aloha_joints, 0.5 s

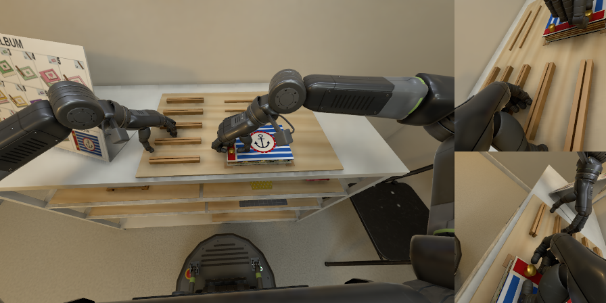R joints 108 41 -98 116 106 -50 -17, 399 -35 894, 0 0 -100, 4 100 0, 16, tips 17 25 106, 17 68 108, 6 44 74, -10 40 64, -22 40 59. L joints 76 62 -61 120 78 -66 11, 460 187 883, 1 0 -100, -70 71 -1, 69, tips 15 -4 124, 21 -88 125, 5 -89 125, -13 -89 122, -27 -92 108. Torso joints 198. Base. Head -3 47. Camera 140 -4 1270, 57 -4 -82, -5 -100 1
[1.318, 1.081, -1.072, 2.101, 1.368, -1.145, 0.184, 0.72, 0.015, -0.004, 0.124, 0.021, -0.088, 0.125, 0.005, -0.089, 0.125, -0.013, -0.089, 0.122, -0.027, -0.092, 0.108, 1.886, 0.719, -1.714, 2.027, 1.854, -0.866, -0.304, 0.17, 0.017, 0.025, 0.106, 0.017, 0.068, 0.108, 0.006, 0.044, 0.074, -0.010, 0.040, 0.064, -0.022, 0.040, 0.059, 0.198, 0.000, 0.000, 0.000, -0.054, 0.821]

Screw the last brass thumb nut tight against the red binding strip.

[1.310, 1.082, -1.077, 2.100, 1.363, -1.140, 0.182, 0.72, 0.016, -0.006, 0.124, 0.021, -0.088, 0.125, 0.005, -0.089, 0.125, -0.013, -0.089, 0.122, -0.027, -0.092, 0.109, 1.719, 0.454, -1.520, 1.624, 2.209, -1.496, -1.381, 0.17, 0.016, 0.025, 0.106, 0.018, 0.068, 0.108, 0.006, 0.044, 0.074, -0.010, 0.040, 0.066, -0.021, 0.039, 0.060, 0.197, 0.000, 0.000, 0.000, -0.054, 0.820]
